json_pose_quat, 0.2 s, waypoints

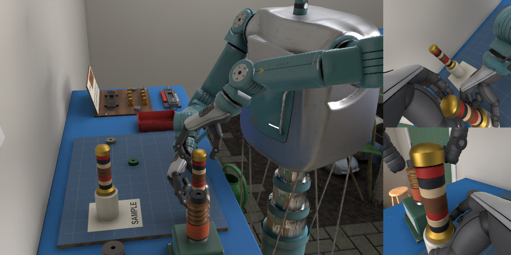R 450 157 79, -20 68 -70, 96 29 0, 34, tips 14 13 124, 15 79 125, 7 45 63. L 446 164 208, -1 1 -100, -91 42 1, 43, tips 15 -18 124, 23 -75 125, 6 -76 125. Base. Camera 868 946 696, -41 -81 -42, -89 45 1
{"right": {"position": [0.450, 0.157, 0.079], "rotation": [0.309, -0.550, -0.741, -0.231], "gripper": 0.034, "thumb": [0.014, 0.013, 0.124], "index": [0.015, 0.079, 0.125], "middle": [0.007, 0.045, 0.063]}, "left": {"position": [0.446, 0.164, 0.208], "rotation": [0.001, 0.537, -0.844, -0.006], "gripper": 0.043, "thumb": [0.015, -0.018, 0.124], "index": [0.023, -0.075, 0.125], "middle": [0.006, -0.076, 0.125]}, "base": [0.000, 0.000, 0.000]}

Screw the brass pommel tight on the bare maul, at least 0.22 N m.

{"right": {"position": [0.450, 0.157, 0.074], "rotation": [0.308, -0.550, -0.742, -0.228], "gripper": 0.019, "thumb": [0.014, 0.046, 0.116], "index": [0.019, 0.047, 0.117], "middle": [0.007, 0.045, 0.062]}, "left": {"position": [0.448, 0.163, 0.209], "rotation": [0.001, 0.713, -0.702, 0.000]}}
